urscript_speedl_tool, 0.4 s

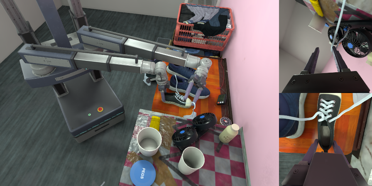R 156 880 640, 20 98 -6, -25 -1 -97, 50. L 246 689 477, -46 17 -87, 78 55 -30, 44. Camera 912, -1 80 61, 100 1 0

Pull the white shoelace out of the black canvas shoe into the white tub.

speedl(in_tool([0.000, 0.000, 0.000, 0.00, 0.00, 0.00]), a=5) # right
rq_move(123) # right
speedl(in_tool([0.000, 0.000, 0.000, 0.00, 0.00, 0.00]), a=5) # left
rq_move(113) # left
